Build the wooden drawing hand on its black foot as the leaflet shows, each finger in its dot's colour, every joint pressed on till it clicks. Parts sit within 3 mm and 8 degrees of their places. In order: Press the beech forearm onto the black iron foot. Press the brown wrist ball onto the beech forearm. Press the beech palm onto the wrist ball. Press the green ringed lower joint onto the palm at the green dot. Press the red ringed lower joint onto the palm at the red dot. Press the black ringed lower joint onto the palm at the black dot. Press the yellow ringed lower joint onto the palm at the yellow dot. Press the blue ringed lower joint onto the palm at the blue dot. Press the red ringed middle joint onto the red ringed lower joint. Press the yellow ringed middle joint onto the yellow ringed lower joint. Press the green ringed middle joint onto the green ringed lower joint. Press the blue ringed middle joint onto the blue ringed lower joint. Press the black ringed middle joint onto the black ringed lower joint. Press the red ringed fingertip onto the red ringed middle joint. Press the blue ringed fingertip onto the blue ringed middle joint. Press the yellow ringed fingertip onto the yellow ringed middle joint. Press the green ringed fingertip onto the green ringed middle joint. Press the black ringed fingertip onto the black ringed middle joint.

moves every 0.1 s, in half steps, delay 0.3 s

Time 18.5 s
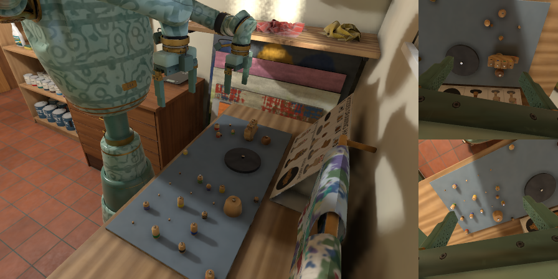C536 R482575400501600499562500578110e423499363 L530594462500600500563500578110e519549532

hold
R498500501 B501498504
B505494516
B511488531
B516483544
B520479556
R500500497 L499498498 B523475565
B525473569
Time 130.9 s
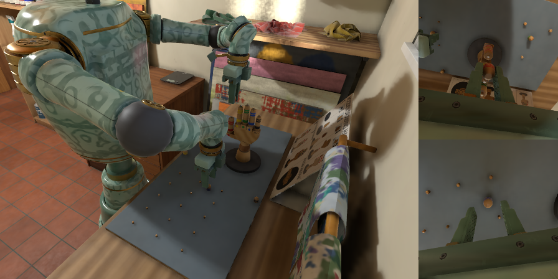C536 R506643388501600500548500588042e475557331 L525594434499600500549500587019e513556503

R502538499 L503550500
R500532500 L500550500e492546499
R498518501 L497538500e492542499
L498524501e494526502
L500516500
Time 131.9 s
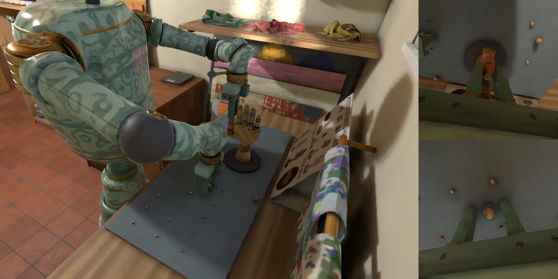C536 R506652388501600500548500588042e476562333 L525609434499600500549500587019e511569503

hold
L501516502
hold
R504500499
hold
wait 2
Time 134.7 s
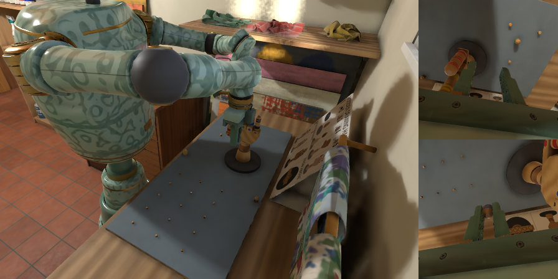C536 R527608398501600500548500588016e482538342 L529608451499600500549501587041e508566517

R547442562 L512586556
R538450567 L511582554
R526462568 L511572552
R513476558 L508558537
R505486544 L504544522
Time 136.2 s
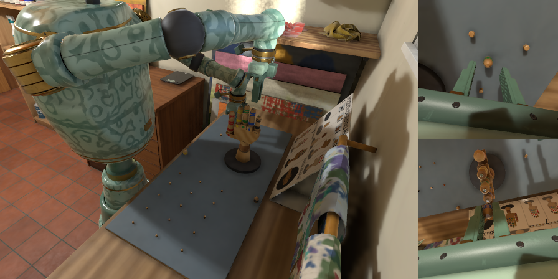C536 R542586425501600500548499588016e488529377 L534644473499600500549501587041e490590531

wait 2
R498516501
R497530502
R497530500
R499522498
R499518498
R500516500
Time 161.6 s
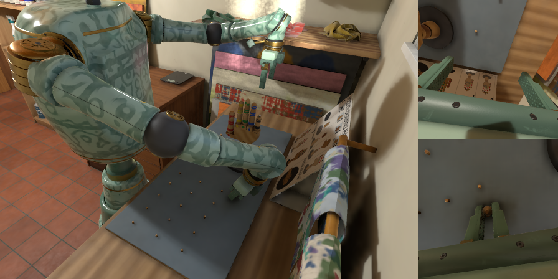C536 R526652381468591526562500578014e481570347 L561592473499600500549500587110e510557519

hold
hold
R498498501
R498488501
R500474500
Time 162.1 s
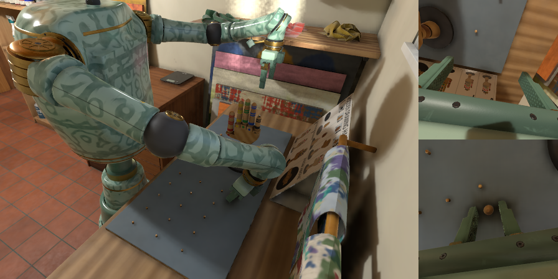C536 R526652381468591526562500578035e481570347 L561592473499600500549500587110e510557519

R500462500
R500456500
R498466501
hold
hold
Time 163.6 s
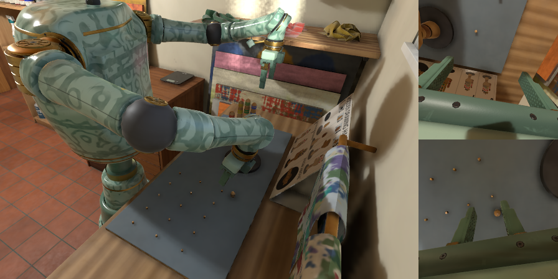C536 R518632383478596517558499581041e477555332 L561592473499600500549500587110e510557519

R544548492488490481500
R531570492490492483500
R514574495492494486500
R503562498
R499546498
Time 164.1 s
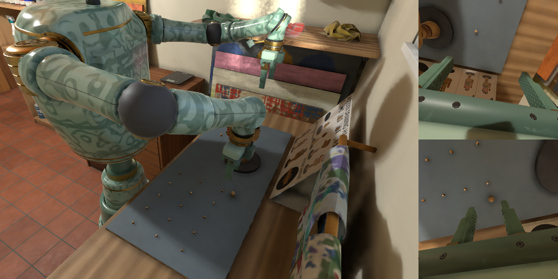C536 R525631382496600503550499587041e478552334 L562592473499600500549500587110e510557519

R500526500
hold
hold
hold
hold
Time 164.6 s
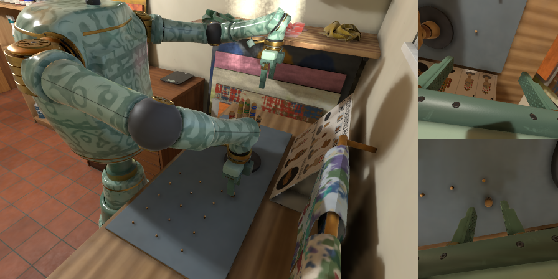C536 R526644381500600501548499588041e479558336 L561592473499600500549500587110e510557519

R497518500499500498500
R497536500
R498538501
R498528501
R497516500
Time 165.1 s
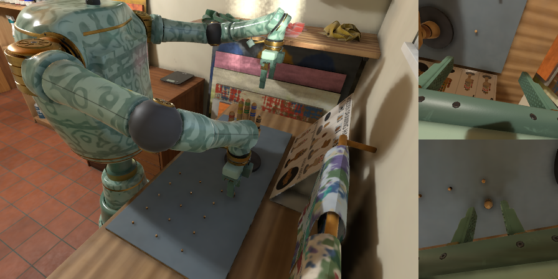C536 R526647381501600500548500588041e479559336 L561592473499600500549500587110e510557519

hold
hold
R500498500500500500460
hold
hold
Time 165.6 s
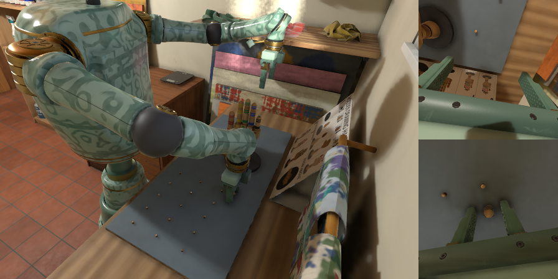C536 R526652381501600500548500588041e479563338 L561592473499600500549500587110e510557519

hold
R500496500
R500482500
R501464502
R505442504
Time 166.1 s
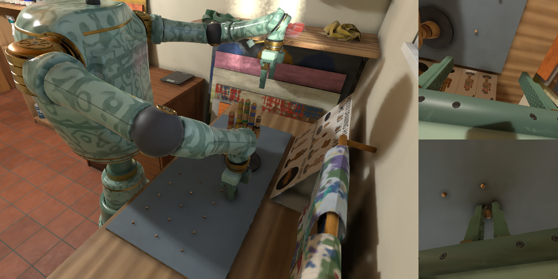C536 R526652381501600500548500588014e479563338 L561592473499600500549500587110e510557519

R512424506
R522412513
R534406522
R541406532
R546410538
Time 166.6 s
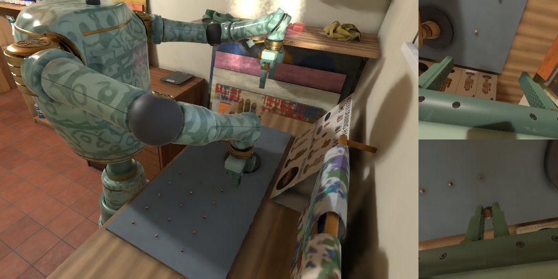C536 R528638382501600500548499588014e479555336 L561592473499600500549500587110e510557519

R547416542
R547418549
R543422558
R540424563
R532428569
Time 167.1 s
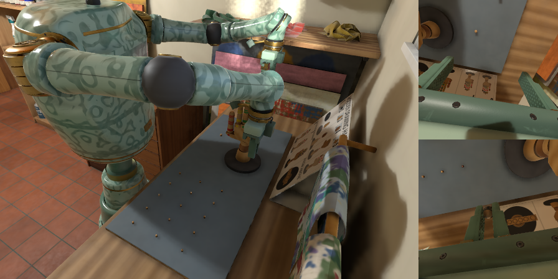C536 R540613392501600500548500588014e484542346 L561592473499600500549500587110e510557519

R524430575
R511436577
R501446574
R493460560
R488474544
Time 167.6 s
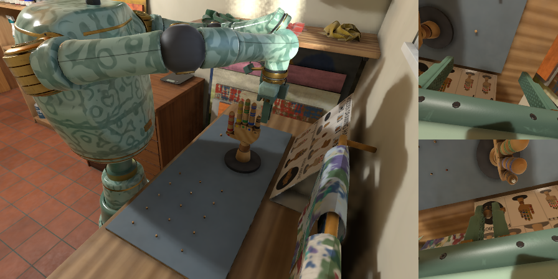C536 R549593411500600500548500588014e488534368 L561592473499600500549500587110e510557519

R492486523
hold
hold
hold
hold
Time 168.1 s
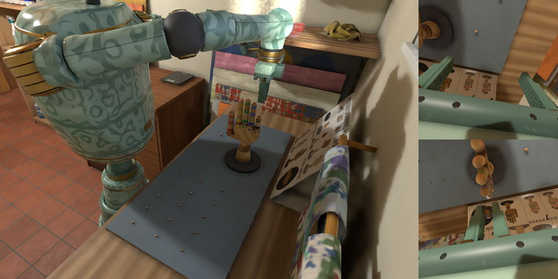C536 R547586423501600500548500588014e488530381 L561592473499600500549500587110e510557519

R497520500
R497540500502500499500
R499548498
R499546498
R500536500
R498524501
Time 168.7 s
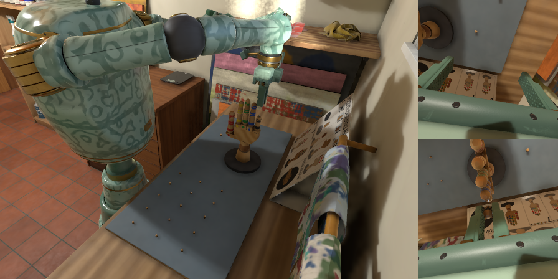C536 R547590423501600500548499588014e488533379 L561592473499600500549500587110e510557519

R497516500
R497516500
R497520500
R500524500
R500522500
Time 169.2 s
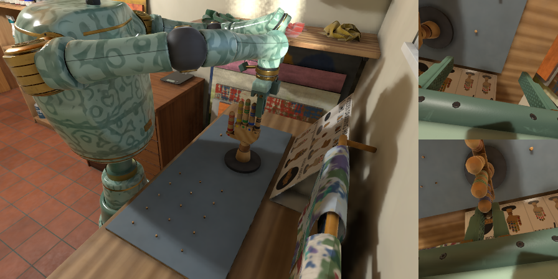C536 R547599423501600501548499588014e489537378 L561592473499600500549500587110e510557519

hold
hold
hold
R499510498
R499504498500500503527
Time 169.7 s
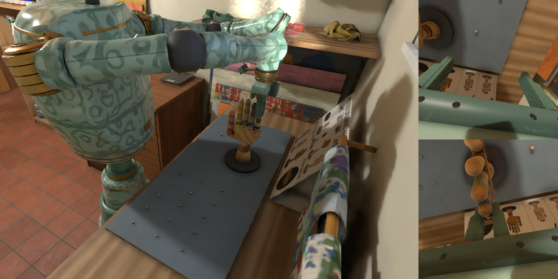C536 R547600423502600501548498588014e489538378 L561592473499600500549500587110e510557519

R499502498
hold
hold
R498494501
R498482501
R500466497
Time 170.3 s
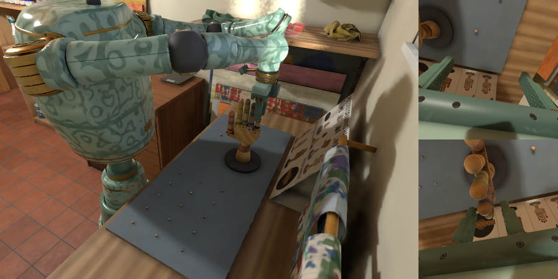C536 R547601423501600501548499588041e489538378 L562592473499600500549500587110e510557519

R502450479
R496442455
R485450431
R469460413500500500540
R451474409500500500540
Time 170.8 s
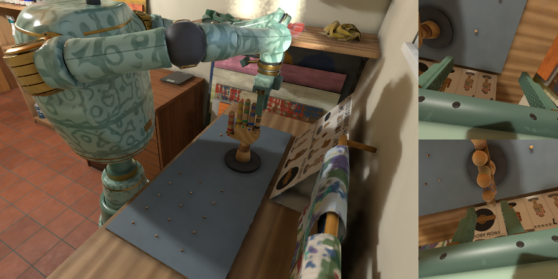C536 R547591418501600501548499588041e488532375 L561592473499600500549500587110e510557519

R439484416501500502540
R428492421500500503529e458488394
R420500427
R415514437
R413526445
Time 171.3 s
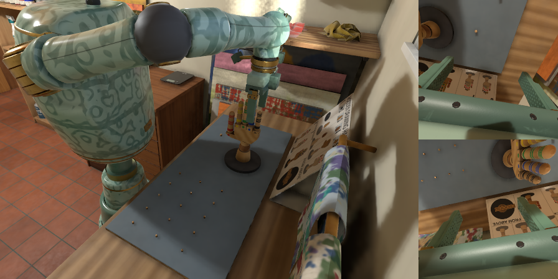C536 R536584397502600501548498588108e482525352 L561592473499600500549500587110e510557519

R424546459
R440560473
R465560486
R488548497
R497528500
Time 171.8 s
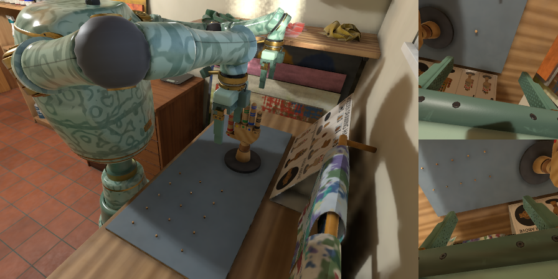C536 R515592383501600501548499588110e470526328 L561592473499600500549500587110e510557519

hold
hold
hold
hold
hold
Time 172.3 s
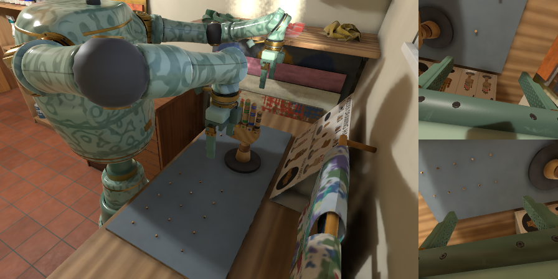C536 R512601381501600500548499588110e469531325 L561592473499600500549500587110e510557519

hold
hold
hold
hold
hold
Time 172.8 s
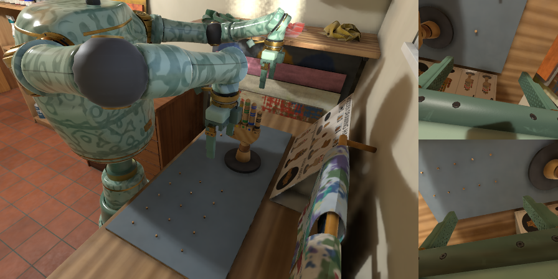C536 R512601381501600500548499588110e469531325 L561592473499600500549500587110e510557519

hold
hold
hold
hold
hold
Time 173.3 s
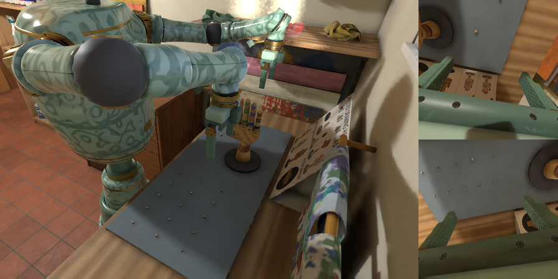C536 R512600381501600500548499588110e469531325 L561592473499600500549500587110e510557519

done
